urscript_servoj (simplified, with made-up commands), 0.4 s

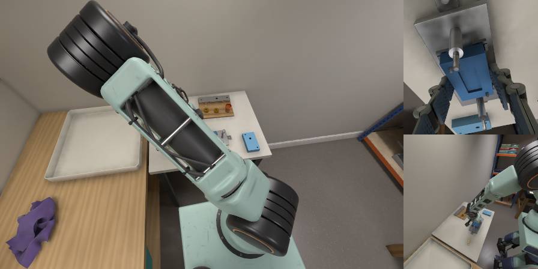R joints -50 49 -37 116 9 33 105, 424 23 47, -4 -43 -90, 100 -4 -2, 55. Torso joints 409. Base. Camera -11 121 714, 55 -10 -83, -19 -98 0
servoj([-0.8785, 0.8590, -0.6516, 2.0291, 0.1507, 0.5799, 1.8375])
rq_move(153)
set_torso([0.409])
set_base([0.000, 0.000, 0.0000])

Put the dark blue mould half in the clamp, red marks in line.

servoj([-0.8959, 0.8330, -0.6719, 2.0288, 0.1370, 0.6140, 1.8372])
rq_move(171)
